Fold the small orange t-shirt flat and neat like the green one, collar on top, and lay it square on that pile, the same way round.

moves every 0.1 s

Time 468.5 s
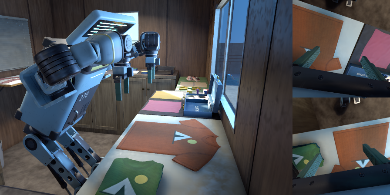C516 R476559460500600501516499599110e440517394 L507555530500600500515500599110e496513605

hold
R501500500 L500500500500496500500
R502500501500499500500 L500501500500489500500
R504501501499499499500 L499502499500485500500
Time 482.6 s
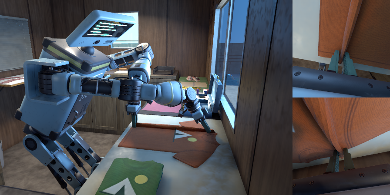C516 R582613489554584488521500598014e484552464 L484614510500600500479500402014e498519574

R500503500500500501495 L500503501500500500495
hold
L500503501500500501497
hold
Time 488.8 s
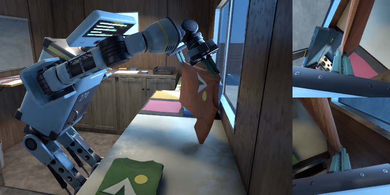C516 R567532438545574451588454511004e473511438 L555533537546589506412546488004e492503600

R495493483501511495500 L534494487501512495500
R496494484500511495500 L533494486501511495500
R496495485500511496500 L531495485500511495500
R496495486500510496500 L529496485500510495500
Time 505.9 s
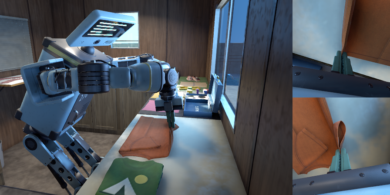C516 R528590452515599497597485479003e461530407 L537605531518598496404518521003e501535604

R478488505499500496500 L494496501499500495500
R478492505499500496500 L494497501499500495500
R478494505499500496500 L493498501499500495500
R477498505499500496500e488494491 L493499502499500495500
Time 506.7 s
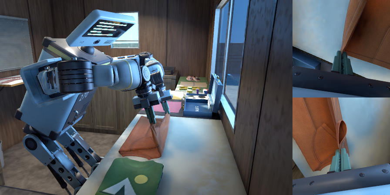C516 R509588457527596494594473480003e450527398 L532604532533594493408533520003e500533609

R479512504500500497500 L493503501499500495500
R479514505499500497500 L493504501499501495500
R480515505499500496500 L494505502499501495500
R481516504499500496500e496504496 L494505502499500496500
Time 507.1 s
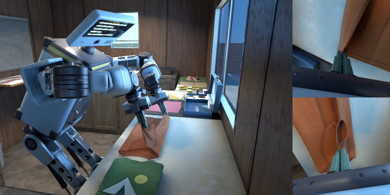C516 R499595459533594493592467480003e447530396 L529606533540591491411541520003e499534611

R482518503500500497500 L494505501499500496500
R484517504500500497500 L494506501499500496500
R484517504499500497500 L495506501499500496500e500502500
R486517503499500497500 L495506501499500497500e500501500
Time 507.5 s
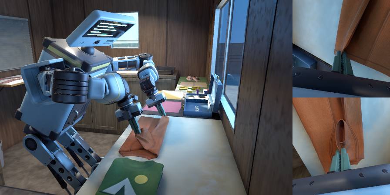C516 R491603460537593492591462480003e447533395 L526608533546588490414547519003e499536612

R487516503500500498500 L496506500499500497500
R489515502500500498500 L497507501499500497500
R491513502 L497507501500500498500
R495507501500500499500
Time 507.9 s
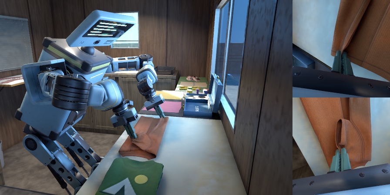C516 R487609461539592492590460480003e447538395 L525611534548587489415550519003e499537612

L499501500500500499500
hold
hold
hold
hold
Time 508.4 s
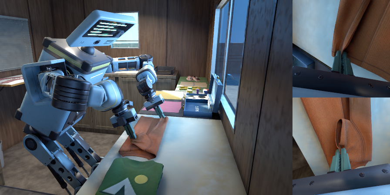C516 R487609461539592492589460480003e447538394 L525611534549586489416550519003e499538612

R500500500500500501510 L500499500500500500510
R500499500500500502517 L499499500500500500517
R499498501500500503500 L498498501500500501500
R498498501501500504505 L497498501500500502504
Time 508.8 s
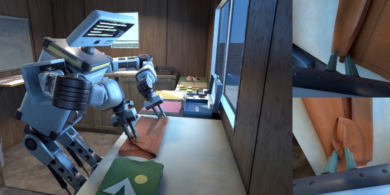C516 R487609462536593492591463480024e448538395 L524610534548587489415549519024e499537613

R496498501501500505500 L495498501501500504500
R494498501501500506500 L493499501502500506500
R492499501501500508500 L491500501502500508500
R491500501502500509500 L490500502502500509500
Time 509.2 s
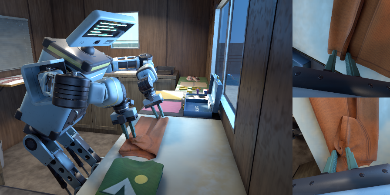C516 R484608462526596494594473480024e447536395 L521610534539592492411540520024e499536613

R490500502502500509500 L489499503502500509500
R490498502502500509504e501494502 L488497503502500509504
R492494502502500509500 L488494502502500510500
R494490501502500508510 L490491502502500511506
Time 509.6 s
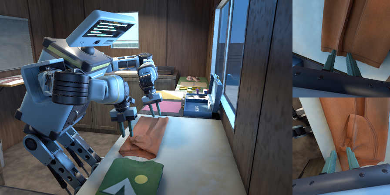C516 R480606463513599497597487479034e447534395 L516608536525597495406526521034e499535613

R496486500501500508500 L494486502502499511500e499489500
R498482500501500507506 L496482501502499511506
R500479500501500507500 L499479500502500510500
R502480500501500506500 L501480500502500508500
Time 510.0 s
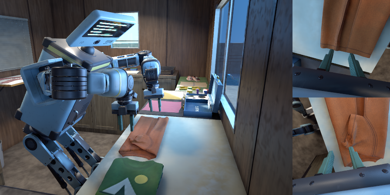C516 R479598463502600499598498479040e446531395 L514600536510599498403510521040e499531612

R502487500501500504500 L502487499502500505500
hold
L500500500
hold
L500500501500500500503
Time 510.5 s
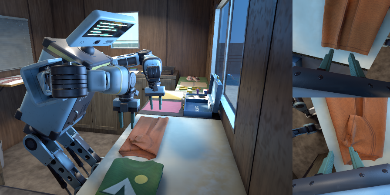C516 R479596463500600500598500479040e447529395 L515598536507600499403507521040e499529611

R501500502500497500500 L501500500499497500500
R502500504500494500500 L501500500499494500500
R502500508500492500500 L501500500500492501500
R502500511499491500500 L502500500500490501500
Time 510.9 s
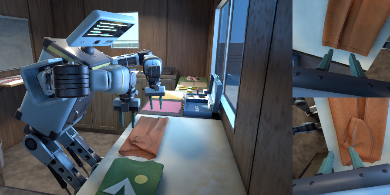C516 R480596465500600500599500486040e448529396 L515598536506600499401506514043e499529611

R503500515499489500500 L503500499499489501500
R504500518500488501500e517496515 L503500499499488501500
R504501522500487501500e519495517 L503501500499487501500
R504500524500486500500e520497519 L504500500500486500500
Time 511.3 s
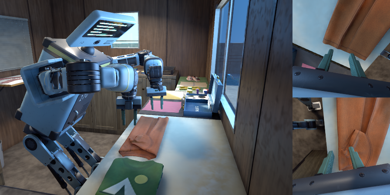C516 R482596473499600499600501505040e456528403 L516598536505600499400505495043e499530611

R505500526500485500500e521498522 L505500499500486501500
R506501528500485501500e522498524 L505500499499485501500
R506500531500484501500 L505500499499484501500
R507500532500483500500 L506500499499483501500
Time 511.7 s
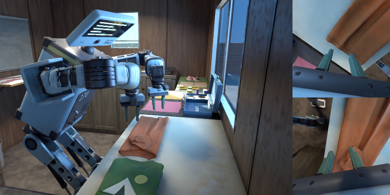C516 R484596485498600498596502528040e466527414 L518597535504600499404503472043e499530610

R507501533500483500500 L506501499499483501500
R507501533500483500500 L506501499499483501500
R506501534500483501500 L506501499499483501500
R507502534500483501500e516500533 L506501499499483501500e501499497
